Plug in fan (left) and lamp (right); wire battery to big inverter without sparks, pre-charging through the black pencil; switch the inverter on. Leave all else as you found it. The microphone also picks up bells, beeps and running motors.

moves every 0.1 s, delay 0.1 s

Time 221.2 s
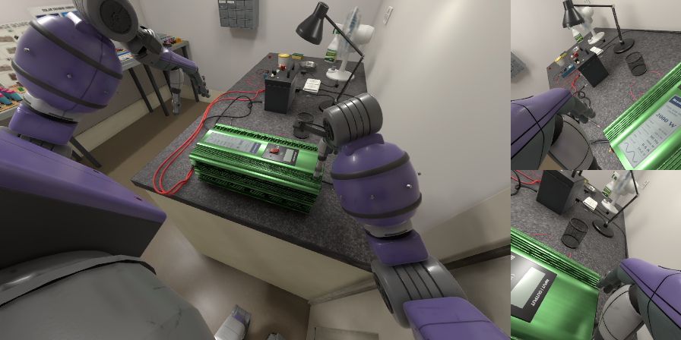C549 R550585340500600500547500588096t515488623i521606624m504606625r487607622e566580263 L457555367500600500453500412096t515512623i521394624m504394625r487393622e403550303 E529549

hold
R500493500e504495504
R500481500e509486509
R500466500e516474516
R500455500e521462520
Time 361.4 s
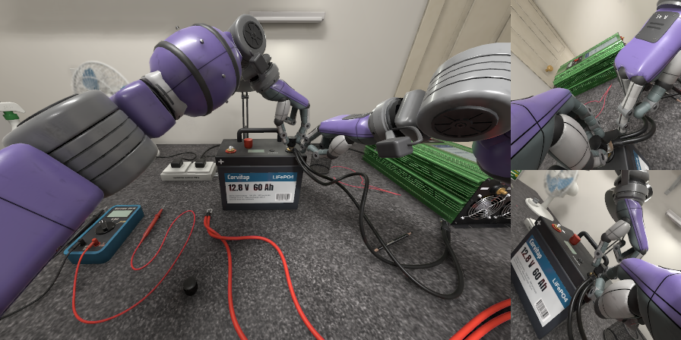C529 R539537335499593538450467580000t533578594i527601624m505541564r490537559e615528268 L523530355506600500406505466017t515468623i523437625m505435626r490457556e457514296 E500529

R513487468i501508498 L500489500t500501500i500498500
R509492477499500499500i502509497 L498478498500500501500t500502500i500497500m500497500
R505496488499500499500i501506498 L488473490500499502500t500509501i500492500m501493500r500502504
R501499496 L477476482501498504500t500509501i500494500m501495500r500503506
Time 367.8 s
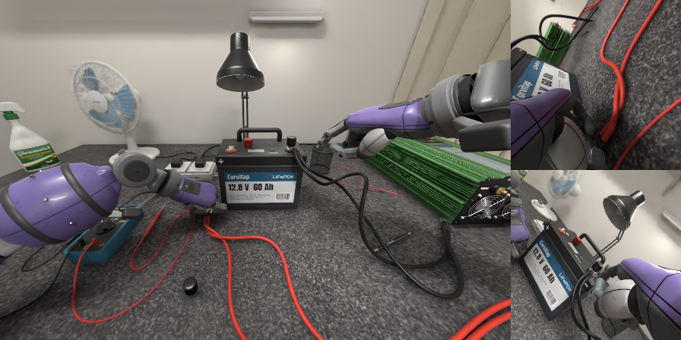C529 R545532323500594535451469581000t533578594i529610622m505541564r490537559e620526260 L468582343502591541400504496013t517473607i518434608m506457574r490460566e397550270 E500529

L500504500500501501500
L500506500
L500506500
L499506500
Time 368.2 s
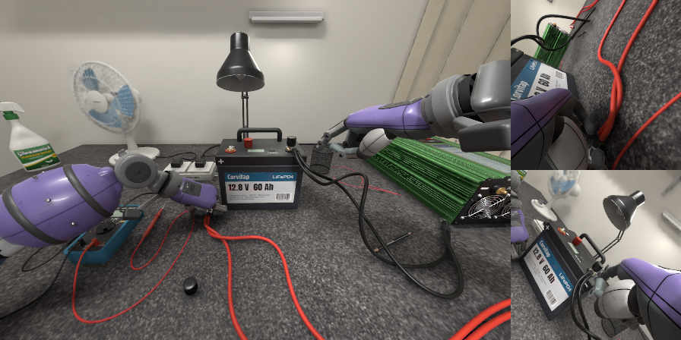C529 R545532323500594535451469581000t533578594i529610622m505541564r490537559e620526260 L468583343502591541400504498013t517473607i518434608m506457574r490460566e397550270 E500529

L500500500
hold
hold
hold
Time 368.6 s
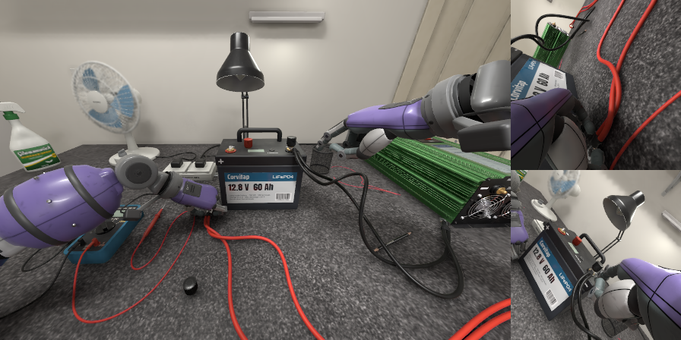C529 R545532323500594535451469581000t533578594i529610622m505541564r490537559e620526260 L468583343502591541400504498013t517473607i518433608m506457574r490460566e397550270 E500529

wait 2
Lt500495500i500505500
hold
L499501500i500506500
Li501506500
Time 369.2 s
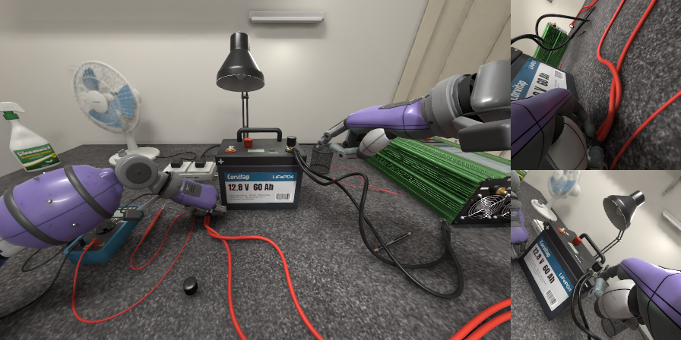C529 R545532323500594535451469581000t533578594i529610622m505541564r490537559e620526260 L468583343502591541400504498007t517469607i518437608m506457574r490460566e397550270 E500529

Li501505500
L500501500t501498500i501505500
Lt501499498i501503498
Lt501488493i502512492m500500498r500499498
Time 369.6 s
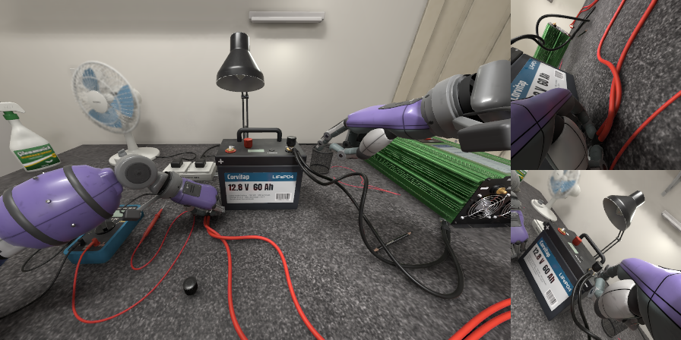C529 R545532323500594535451469581000t533578594i529610622m505541564r490537559e620526260 L468583343502591541400504497004t517468607i519442608m506457574r490460566e397550270 E500529

Lt503479487i504519486m500500497r500500497
Lm500500497r500500497
Lt502480488i504518488m500500497r500500497
Lt502479488i504520488m500500497r500500497
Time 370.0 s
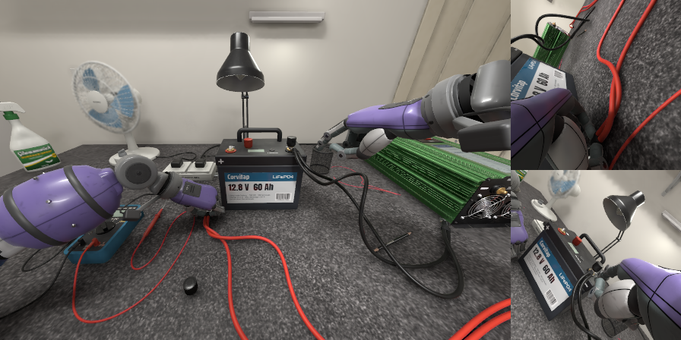C529 R545532323500594535451469581000t533578594i529610622m505541564r490537559e620526260 L468583343502591541400504497001t518466605i519443607m506457570r490460562e397550270 E500529

Lt501483491i503516491m500500497r500500497
Lt501487493i503514493m500500497r500499497
Lt501484491i503516490m500500497r500499497
Lt502481489i504519488m500500497r500499497
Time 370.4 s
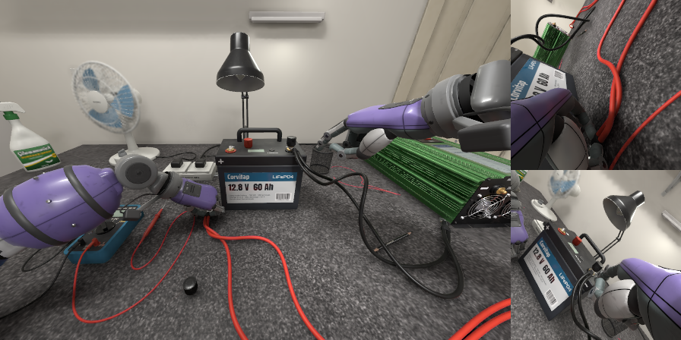C529 R545532323500594535451469581000t533578594i529610622m505541564r490537559e620526260 L468583343502591540400504497001t518466606i519443608m506457566r490459558e397550270 E500529

Lt502479487i505521486m500500497r500499498
Lt503476485i505523484m500499498
L500500500t503474482i506524481r500498499
L500493497m500499499
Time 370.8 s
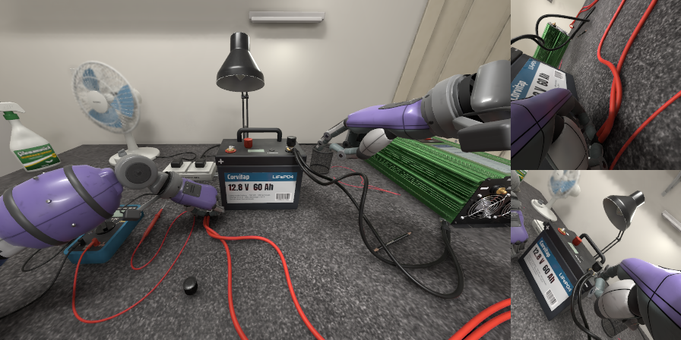C529 R545532323500594535451469581000t533578594i529610622m505541564r490537559e620526260 L468583343502591540400504497001t518466606i519444608m506456564r490458556e397550270 E500529

L500484493i506525481
L500473488t503477485i505522485m500499499
L501465486t502481488i504519488m500499498r500499499
L502462486t501485491i503515490
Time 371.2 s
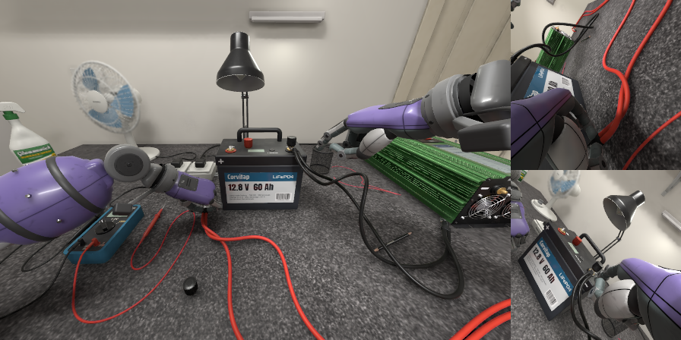C529 R545532323500594535451469581000t533578594i529610622m505541564r490537559e620526260 L468575340502591541400504497001t518465607i519444609m506455562r490456555e396548269 E500529

L504462487t501485492i503515491r500500499
L505461487t502482490i504517489m500500501r500501500
L506460488t502480488i504520486e501481505
L507461489t503477485i505522483
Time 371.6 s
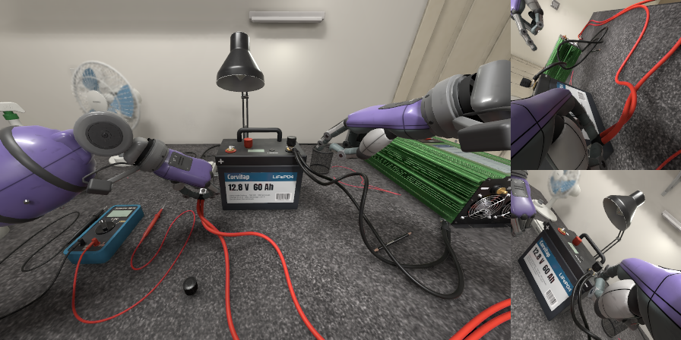C529 R545532323500594535451469581000t533578594i529610622m505541564r490537559e620526260 L470556333502591541400504497001t518465607i518444609m506454562r490457555e395540270 E500529

L507462490t503475483i506524481r500500501
L507461489t504473480i507525478
L507462491499499499500
L510467498494497499500
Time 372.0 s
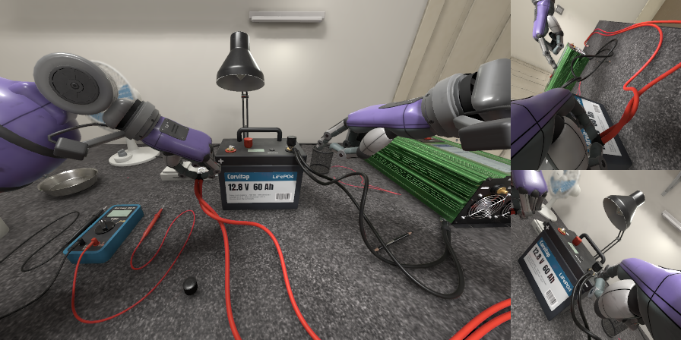C529 R545531323500594535451469581000t533578594i529610622m505541564r490537559e620526260 L473542329502591541400504497001t518465607i518444609m506454562r490457556e397534272 E500529

R498500500 L513473506488495499500i507526478
R489500500 L515484511485494499500
R477499499 L515492515484493499500
R463499498501500500500 L514496517484492499500e525487517
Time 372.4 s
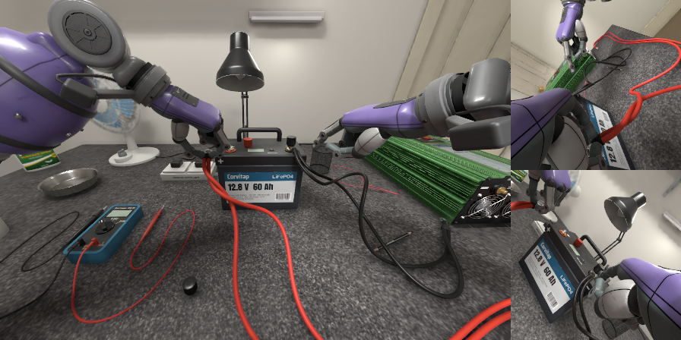C529 R540531323500594535451469581000t533578594i529610622m505541564r490537559e617525265 L479532332501598522401504488000t518464607i518444609m506454562r490457556e407526282 E500529

R454498498 L514495518484492499500
R450498498501500501500 L514495518484492499500
R451498498e464486535 L513498519484493499500
R454499498501499501500 L510501524488494499500
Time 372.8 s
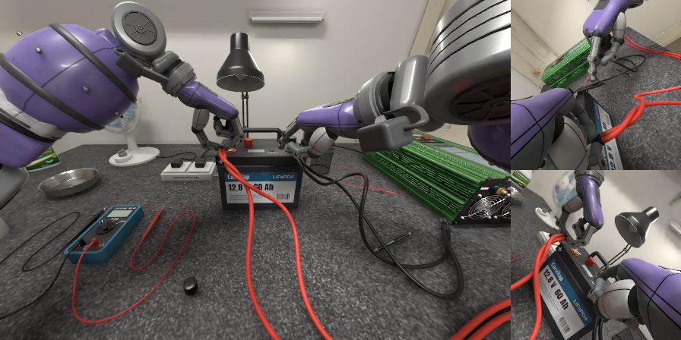C529 R519530322500593536451468581000t533578594i529610622m505541564r490537559e603520280 L485531339502600498403501476000t518464607i518444609m506454562r490457556e420521289 E500529

R460498498 L506504527492496499500
R468498498 L503506523
R475499498 L501507517
R487500499 L500504509
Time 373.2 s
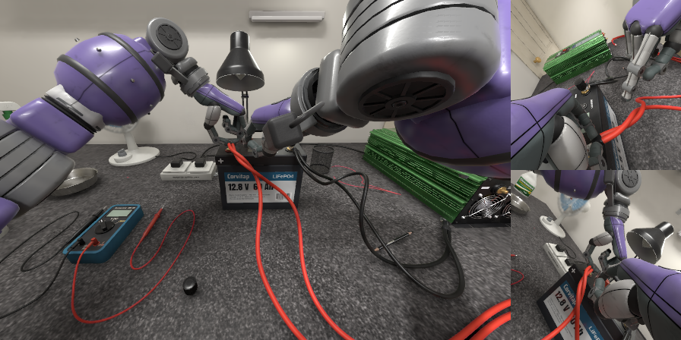C529 R505530320499593537450467581000t533578594i529610622m505541564r490537559e590516289 L486533349503600490404500473000t518464607i518444609m506454562r490457556e430519293 E500529

R495500500 L500501503
R500500500
hold
hold
L500500502
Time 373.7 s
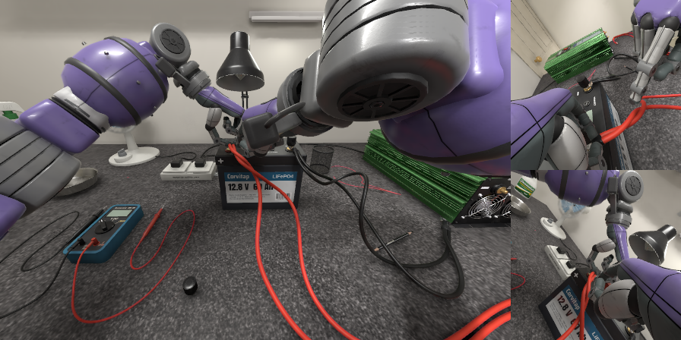C529 R504530321499593537450467580000t533578594i529610622m505541564r490537559e589516289 L486534349503600491404500473000t518464607i518444609m506454562r490457556e430520293 E500529

L501501503
L501502502499499500500
L501503501
L500503500
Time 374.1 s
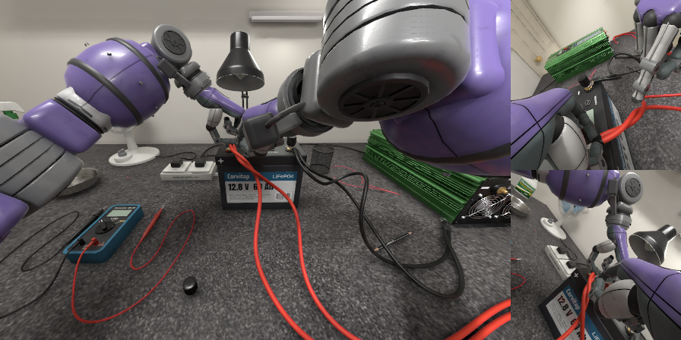C529 R504530320499593537450467580000t533578594i529610622m505541564r490537559e589516289 L486534350502600491404500473000t518464607i518444609m506454562r490457556e431520294 E500529

L500502500
L500501501
hold
L499500501
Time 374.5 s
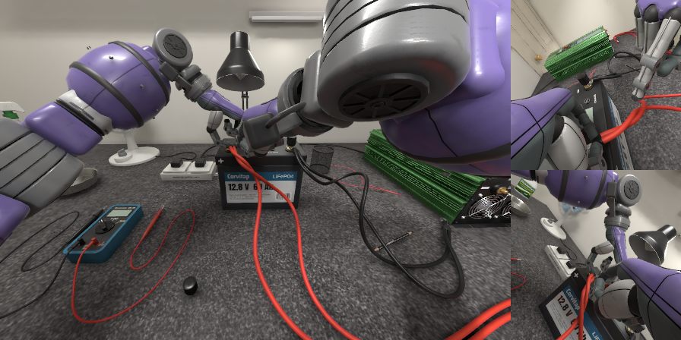C529 R504530321499593537450467580000t533578594i529610622m505541564r490537559e589516289 L486535351502600490404500472000t518464607i518444609m506454562r490457556e431520294 E500529

L498500500
L499500499
L499500498
L500500498
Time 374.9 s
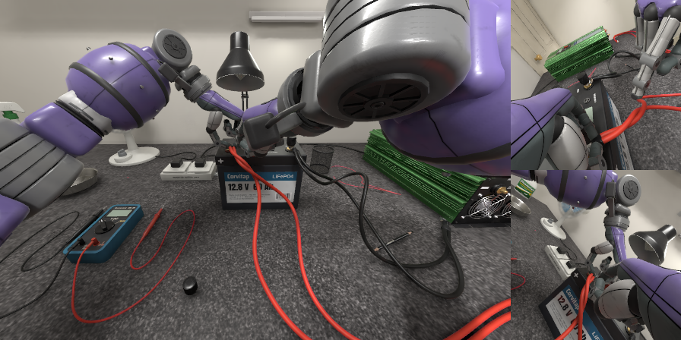C529 R504530321499593537450467580000t533578594i529610622m505541564r490537559e589516289 L486536350502600490404500472000t518464607i518444609m506454562r490457556e430520294 E500529

L501499499
L502499500
L502500501
L501500502
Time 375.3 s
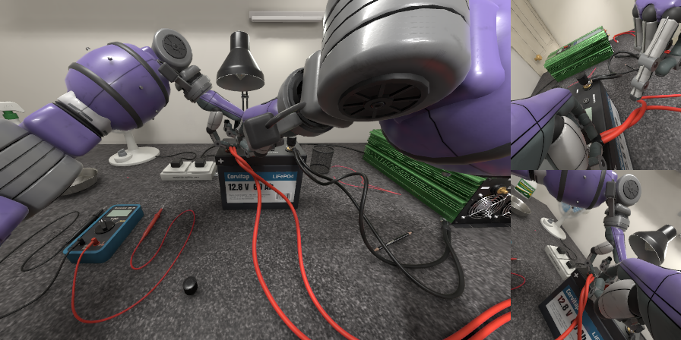C529 R504530321499593537450467580000t533578594i529610622m505541564r490537559e589516289 L487536350502600490404500472000t518464607i518444609m506454562r490457556e430521294 E500529

hold
L500500500
L499502500
L499503500
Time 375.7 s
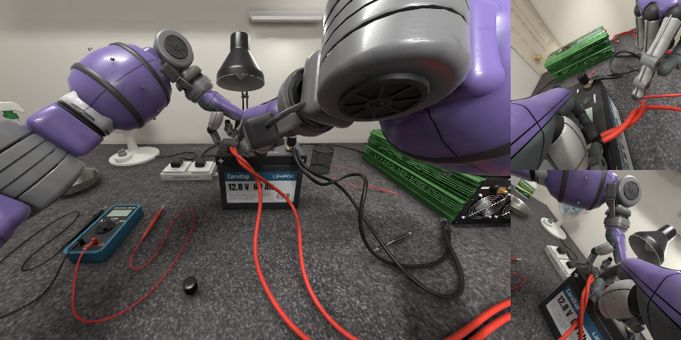C529 R504530321499593537450467580000t533578594i529610622m505541564r490537559e589516289 L487536350502600490404500472000t518464607i518444609m506454562r490457556e431521294 E500529

L500503500
hold
hold
L500501500
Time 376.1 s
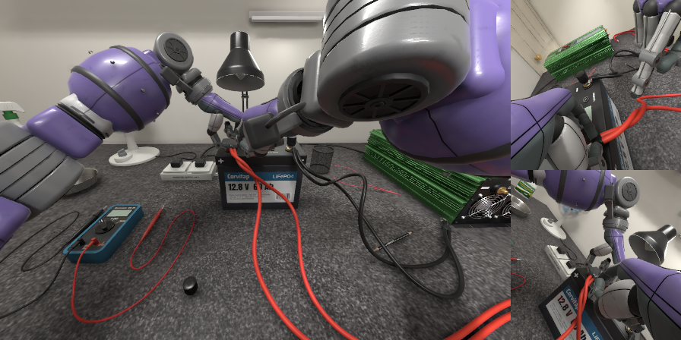C529 R504530321499593537450467580000t533578594i529610622m505541564r490537559e589516289 L487537350503600491404500472000t518464607i518444609m506454562r490457556e430521294 E500529

hold
hold
hold
hold
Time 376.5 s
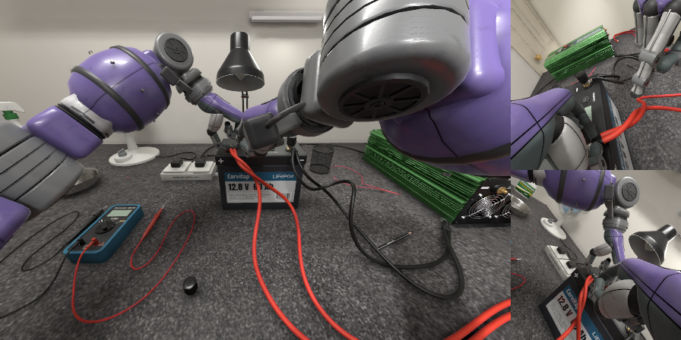C529 R504530321499593537450467580000t533578594i529610622m505541564r490537559e589516289 L487537350503600491404500472000t518464607i518444609m506454562r490457556e430521294 E500529

hold
hold
hold
hold
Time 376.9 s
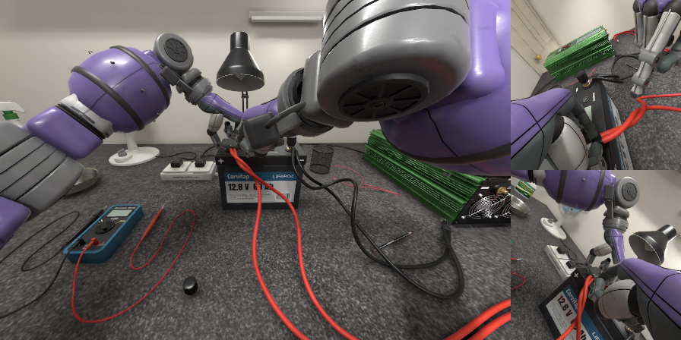C529 R504530321499593537450467580000t533578594i529610622m505541564r490537559e589516289 L486537350503600491404500472000t518464607i518444609m506454562r490457556e430521294 E500529

hold
hold
hold
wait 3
R496501510
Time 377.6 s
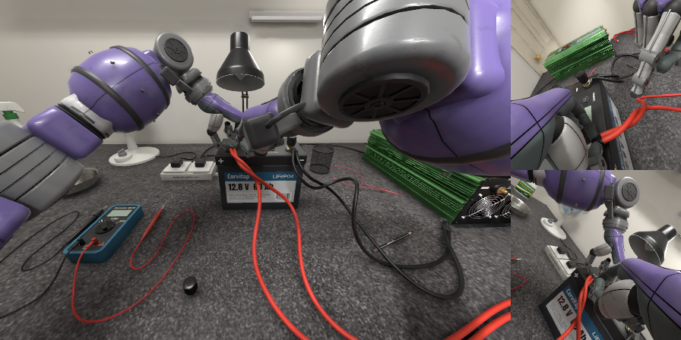C529 R504530321499593537450467580000t533578594i529610622m505541564r490537559e589516289 L486537350502600491404500472000t518464607i518444609m506454562r490457556e430521294 E500529

R492502521
R488506532
R487510536
R490513529e491508506
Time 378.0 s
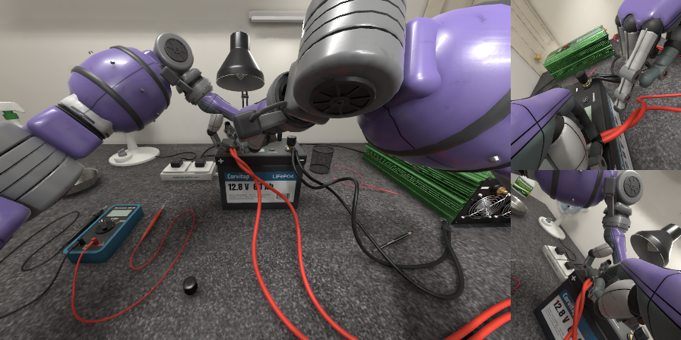C529 R501531328499593537450468580000t533578594i529610622m505541564r490537559e586518292 L487537350502600491404500472000t518464607i518444609m506454562r490457556e430521294 E500529

R494514519e497508504
R498509508e499505501
R499504503
hold
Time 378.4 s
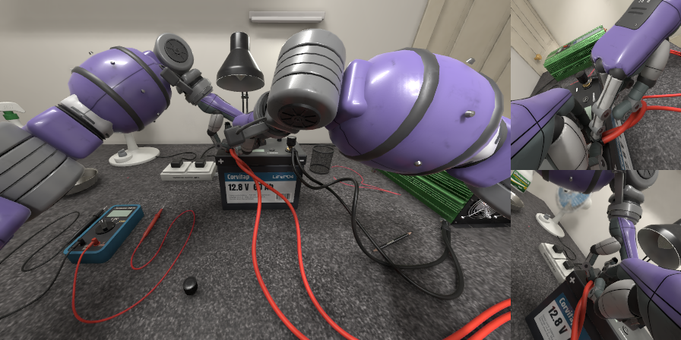C529 R498536337499593537450467580000t533578594i529610622m505541564r490537559e583521293 L487537350502600491404500472000t518464607i518444609m506454562r490457556e430522294 E500529

hold
R500502500
R500505501
R500508501
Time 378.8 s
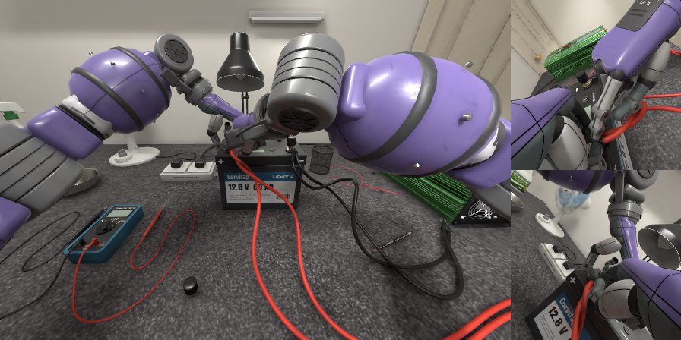C529 R498536337499593537450467580000t533578594i528610622m505541564r490537559e583522293 L486537351503600491404500472000t518464607i518444609m506454562r490457556e430522294 E500529

R500509501500500500500
R500508501i502499500
R500507501i502498500
Ri502497501
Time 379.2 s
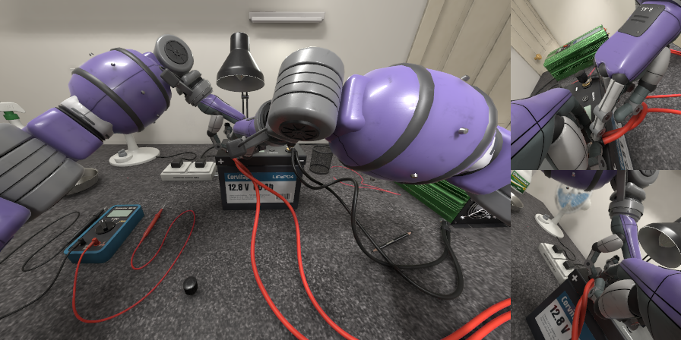C529 R498538337498592539451465580000t533578594i528612621m505541564r490537559e584523294 L486538351502600491404500472000t517465607i518444609m506454562r490457556e430522294 E500529

R499506501
hold
Ri502495502
hold
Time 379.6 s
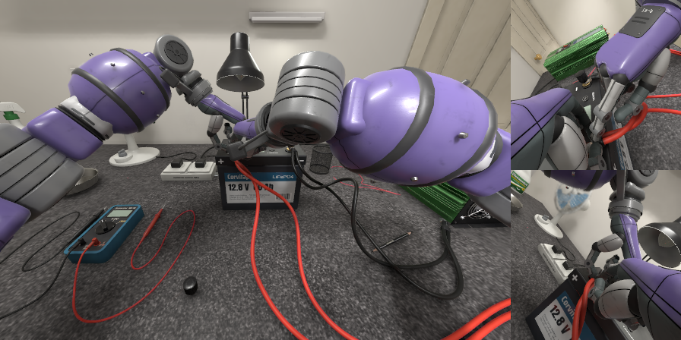C529 R498538337497592539451465580000t533578594i528612620m505541564r490537559e584524293 L486538351503600491404500472000t517465607i518444609m506454562r490457556e430522294 E500529

Ri502494502
hold
Ri502494502 Lt502485491i503515490
R499506501i502493503 Lt499500500i500501500
L500499500t500501500i500499500
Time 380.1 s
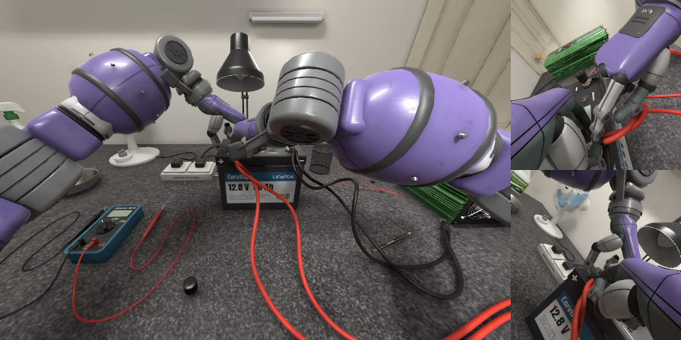C529 R498538337497592539451464580000t533578594i529612620m505541564r490537559e584524293 L486538351503600491404500472001t517465607i519444610m506454562r490457556e430522294 E500529

R500506501 L500499500t501501499i500498499
Ri501494502 Lt501501499i500498499
Lt501502499i500497500
Ri500493502 Lt501507500i499492499m500501504r500502504
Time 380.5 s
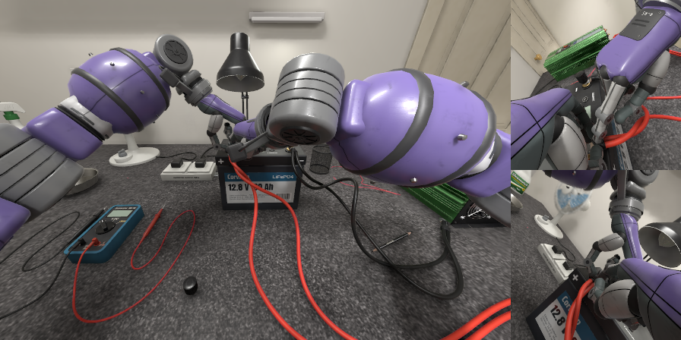C529 R497539337497592539451464580000t533578594i530611621m505541564r490537559e584524293 L486537350503599490404500472005t517468607i518442609m506454562r490457556e430522294 E500529

R500506502 Lt500510500i499491499m500501506r500503506
Ri499492502 Lt500504500i499494499m500500506r500503507
Ri499492503 Lt500499499m500500506r500501506
R500506501i498492503 Lm500501505
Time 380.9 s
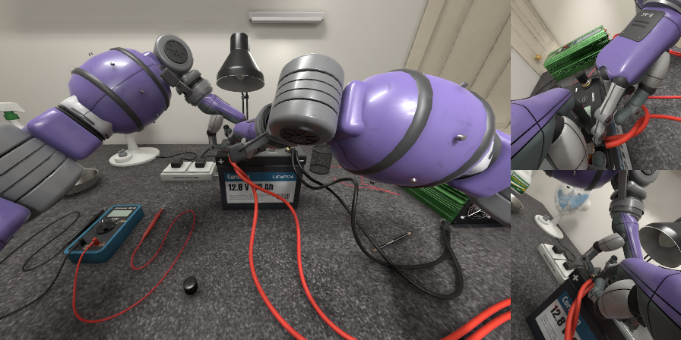C529 R497539338497592539451464579000t533578594i530611621m505541564r490537559e584524294 L486537350503599490404500472016t517475607i517433608m506455568r490460563e430522294 E500529

R500507501 Lm500501504
Lm500501503r500500501
Ri499491503
R501506502
Ri499490503
